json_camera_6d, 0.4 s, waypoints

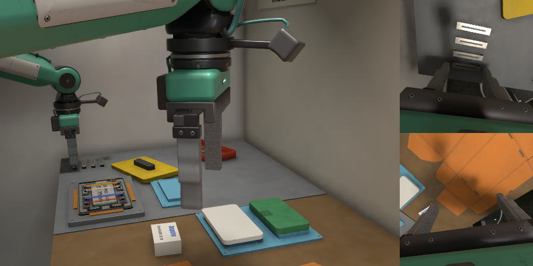R 4 48 469, 3 97 24, -21 24 -95, 110. L -341 64 1135, 4 97 24, 28 22 -93, 62. Base. Camera 353, -3 -97 -24
{"right": {"position": [0.004, 0.048, 0.469], "rotation": [0.978, 0.024, -0.206, -0.206, 0.238, -0.949], "gripper": 0.110}, "left": {"position": [-0.341, 0.064, 1.135], "rotation": [0.958, -0.107, 0.265, 0.283, 0.220, -0.934], "gripper": 0.062}, "base": [0.000, 0.000, 0.000]}

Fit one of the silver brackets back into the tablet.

{"right": {"position": [0.004, 0.048, 0.469], "rotation": [0.978, 0.023, -0.207, -0.206, 0.239, -0.949], "gripper": 0.110}, "left": {"position": [-0.340, 0.075, 1.139], "rotation": [0.958, -0.107, 0.266, 0.283, 0.220, -0.933], "gripper": 0.062}, "base": [0.000, 0.000, 0.000]}
